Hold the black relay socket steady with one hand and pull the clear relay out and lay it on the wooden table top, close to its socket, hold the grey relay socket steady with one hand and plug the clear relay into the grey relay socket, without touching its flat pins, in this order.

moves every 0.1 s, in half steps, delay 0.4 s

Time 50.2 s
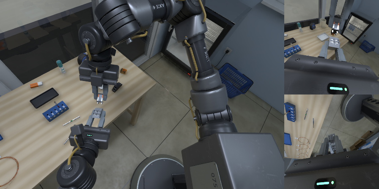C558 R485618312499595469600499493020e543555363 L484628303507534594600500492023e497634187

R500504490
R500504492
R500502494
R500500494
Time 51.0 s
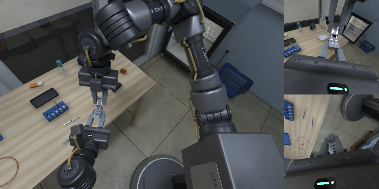C558 R485621308499595469600499493020e541556363 L484628302507534594600500492023e497634187

R500504492496500500500 L502492510
R500504490
L504492510
hold
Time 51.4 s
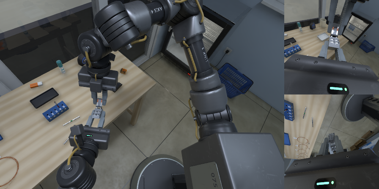C558 R484621308498595469600499492020e541556363 L484628303507535593600500492023e497633187

hold
R502506490496502502500 L503492512
R502508490494504504500 L503492514
R502510490494506504500 L503490516
R502510490494504504500 L503488516
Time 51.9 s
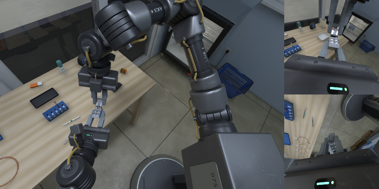C558 R484621308498595469600499492020e541556363 L484628303507535593600499492023e497633188

R503508488494496500500
R501508486494490494500
R499508486496486492500
R499510488496486492500 L503488514
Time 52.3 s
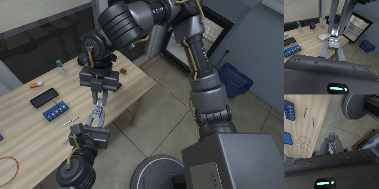C558 R484621308495594467599502488020e543558366 L484628303507536593600499492023e497632188

R501510488498494498500
R503508488498504502500
R505508488498512506500
R505508488498512506500
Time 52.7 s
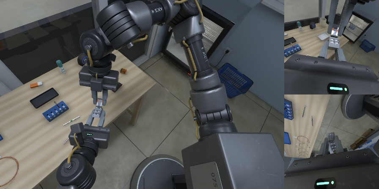C558 R484621308499594466600499494020e541557364 L484628303507536593600499492023e497632188

R503508488498502502500
R500508490496492496500
R499510488496486492500
R499510488496486492500
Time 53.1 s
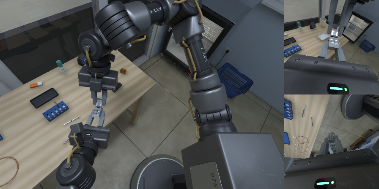C558 R484621308496594466599501490020e543558366 L484628303507536593600499492023e497632188

R501510488498494498500 L503488514
R502508490498504504500
R504508490498512508500
R506508490498512506500
